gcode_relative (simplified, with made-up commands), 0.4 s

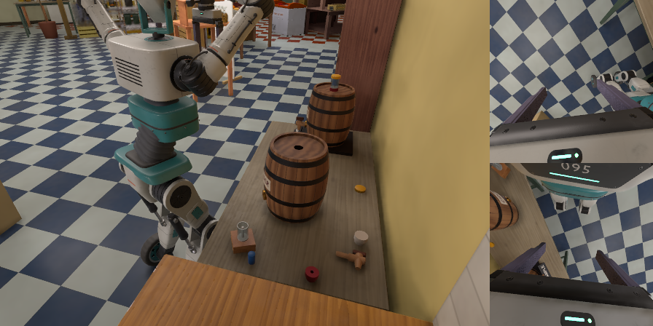R 306 16 497, 0 0 -100, 0 100 0, 128. L 338 509 495, 0 0 -100, 0 -100 0, 128. Base. Camera -517 -1002 787, 60 59 -54, 70 -71 -1

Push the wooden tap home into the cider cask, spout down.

M100 (base) 12.2 0.0 -0.5
